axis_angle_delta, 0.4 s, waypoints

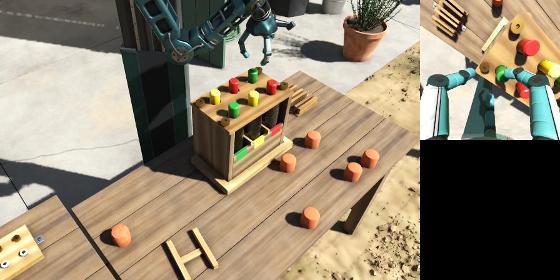R -36 382 357, -1 0 -100, 81 -58 -1, 61, tips 0 -40 152, 33 19 152, -34 19 152. Base. Camera 1038 324 1037, -69 -7 -72, -10 100 0

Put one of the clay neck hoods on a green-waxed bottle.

position: 13.4 -8.9 -0.1; rotation: -0.10 0.21 -0.97 27.4; gripper: 6.7; thumb: 0.0 -0.2 0.0; index: 0.2 0.2 0.0; middle: -0.2 0.1 0.0
base: 0.0 0.0 0.0
